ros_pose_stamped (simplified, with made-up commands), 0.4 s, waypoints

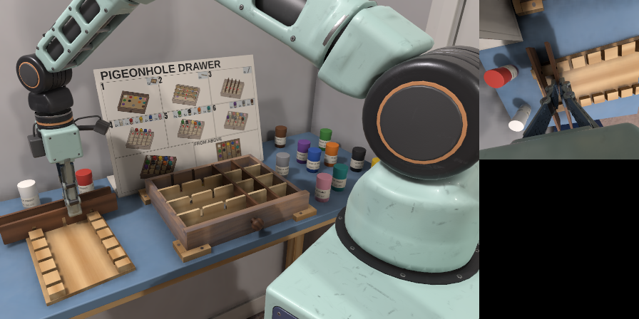R 643 92 49, -1 0 -100, -97 25 1, 5. Camera -44 377 489, 57 -69 -44, -76 -65 2
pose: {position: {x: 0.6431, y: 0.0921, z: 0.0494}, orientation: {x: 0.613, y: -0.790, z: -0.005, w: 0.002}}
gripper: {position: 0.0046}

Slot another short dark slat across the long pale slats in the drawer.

pose: {position: {x: 0.6408, y: 0.0896, z: 0.1074}, orientation: {x: 0.606, y: -0.796, z: -0.005, w: 0.002}}
gripper: {position: 0.0000}
